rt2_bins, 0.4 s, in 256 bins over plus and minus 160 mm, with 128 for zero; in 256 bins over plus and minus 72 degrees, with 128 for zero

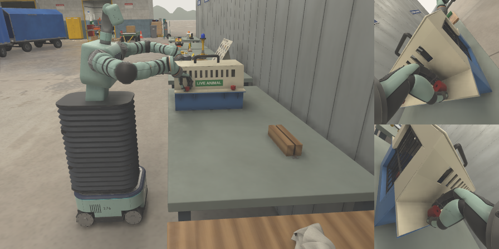R 529 -166 144, 17 15 -97, 74 64 23, 22, tips 11 22 104, 18 57 105, 3 56 106. L 533 170 145, 12 -19 -97, -47 85 -23, 22, tips 15 -22 104, 18 -56 105, 4 -56 105. Base. Camera 460 -1630 507, 4 93 -37, 100 -5 -2

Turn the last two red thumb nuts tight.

0 129 129 129 128 127 70 235 128 128 128 128 127 127 128 127 127 129 128 128 126 128 70 235 128 127 127 128 129 128 128 129 128 128 128 128
